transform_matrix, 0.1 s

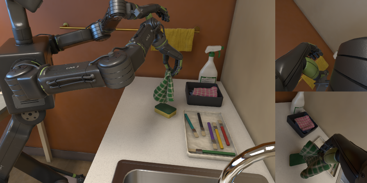R 603 -149 1141, -1 1 -100, 99 -14 -1, 0, tips 16 47 122, 17 59 126, 4 52 125, -12 49 121, -27 51 109. L 595 -41 1327, 65 16 -74, -72 -18 -67, 52, tips 15 -14 124, 21 -80 125, 4 -81 125, -12 -81 122, -27 -82 109. Base. Camera 205 -915 1483, 27 85 -46, 95 -30 0
right matrix: 0.138 0.990 -0.007 0.603 0.990 -0.138 0.008 -0.149 0.007 -0.008 -1.000 1.141; gripper: 0.000; thumb: 0.016 0.047 0.122; index: 0.017 0.059 0.126; middle: 0.004 0.052 0.125; ring: -0.012 0.049 0.121; little: -0.027 0.051 0.109
left matrix: 0.243 -0.719 0.651 0.595 -0.970 -0.182 0.161 -0.041 0.003 -0.671 -0.742 1.327; gripper: 0.052; thumb: 0.015 -0.014 0.124; index: 0.021 -0.080 0.125; middle: 0.004 -0.081 0.125; ring: -0.012 -0.081 0.122; little: -0.027 -0.082 0.109
base: 0.000 0.000 0.000

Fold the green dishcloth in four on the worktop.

right matrix: 0.138 0.990 -0.007 0.603 0.990 -0.138 0.008 -0.149 0.006 -0.008 -1.000 1.141; thumb: 0.019 0.071 0.109; index: 0.020 0.037 0.118; middle: 0.005 0.045 0.121
left thumb: 0.015 -0.013 0.124; little: -0.027 -0.083 0.109
